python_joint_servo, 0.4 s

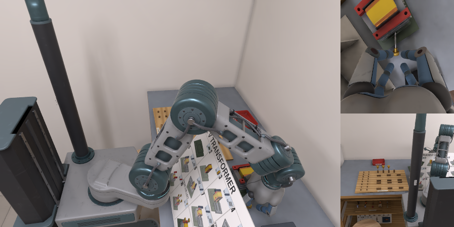R joints 27 -4 16 114 -21 51 70, 552 -123 75, 5 23 -97, 25 -94 -21, 33, tips 0 -26 157, 26 0 158, 0 26 158, -26 0 158. Torso joints 577. Base. Camera 186 -508 764, 13 79 -60, 99 -15 2
arm.servo_j([0.471, -0.078, 0.279, 1.982, -0.375, 0.888, 1.221])
arm.gripper.move(0.033)
arm.move_thumb(0.000, -0.026, 0.157)
arm.move_index(0.026, 0.000, 0.158)
arm.move_middle(0.000, 0.026, 0.158)
arm.move_ring(-0.026, 0.000, 0.158)
torso.move(0.577)
base.move(0.000, 0.000, 0.000)

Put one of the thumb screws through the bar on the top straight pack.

arm.servo_j([0.470, -0.083, 0.283, 2.021, -0.355, 0.845, 1.203])
arm.move_thumb(0.000, -0.026, 0.158)
arm.move_index(0.025, 0.000, 0.157)
arm.move_middle(0.000, 0.025, 0.157)
